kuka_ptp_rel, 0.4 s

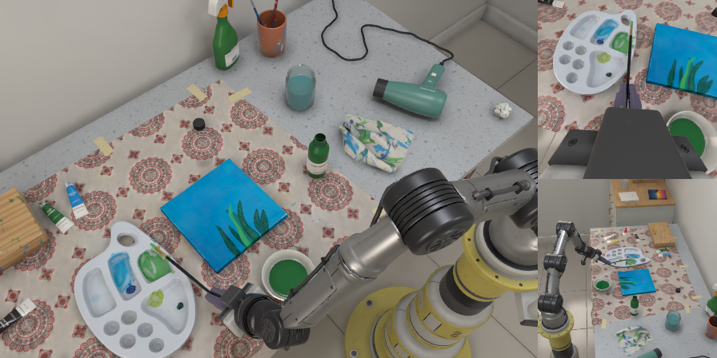R joints -29 42 19 90 96 -39 -44, 549 135 65, 59 -38 -71, -54 -84 0, 4. Camera 402 408 937, 7 -53 -85, -99 -11 -1

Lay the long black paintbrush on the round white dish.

PTP_REL {A1 -5.55, A2 -11.23, A3 6.48, A4 12.80, A5 -2.65, A6 -3.09, A7 13.02}
GRIP(4.4)
